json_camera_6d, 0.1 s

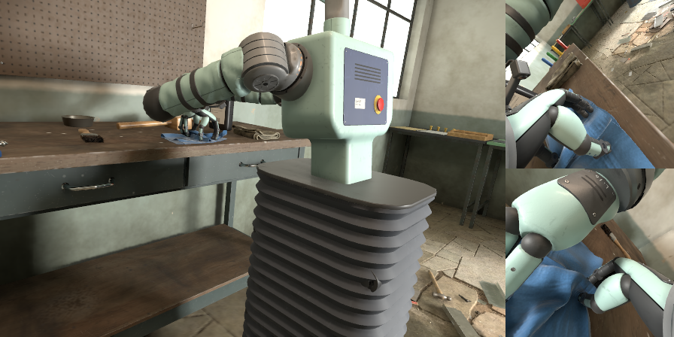R -244 -131 1298, -13 97 20, -75 4 -66, 1, tips 13 33 103, 19 45 105, 3 47 105. L -165 -114 1253, -9 97 23, -64 12 -76, 52, tips 13 -7 105, 18 -72 105, 4 -71 105. Base. Camera 1085, 9 -97 -23
{"right": {"position": [-0.244, -0.131, 1.298], "rotation": [0.646, 0.233, -0.727, -0.753, 0.037, -0.657], "gripper": 0.001, "thumb": [0.013, 0.033, 0.103], "index": [0.019, 0.045, 0.105], "middle": [0.003, 0.047, 0.105]}, "left": {"position": [-0.165, -0.114, 1.253], "rotation": [0.765, 0.216, -0.606, -0.637, 0.124, -0.760], "gripper": 0.052, "thumb": [0.013, -0.007, 0.105], "index": [0.018, -0.072, 0.105], "middle": [0.004, -0.071, 0.105]}, "base": [0.000, 0.000, 0.000]}

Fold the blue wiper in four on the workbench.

{"right": {"position": [-0.244, -0.127, 1.299], "rotation": [0.646, 0.232, -0.727, -0.753, 0.039, -0.657], "gripper": 0.000, "thumb": [0.015, 0.048, 0.097], "index": [0.017, 0.035, 0.100], "middle": [0.004, 0.042, 0.103]}, "left": {"position": [-0.166, -0.112, 1.253], "rotation": [0.766, 0.214, -0.607, -0.637, 0.124, -0.761], "gripper": 0.043, "thumb": [0.013, -0.012, 0.105], "index": [0.018, -0.066, 0.105], "middle": [0.004, -0.066, 0.105]}, "base": [0.000, 0.000, 0.000]}
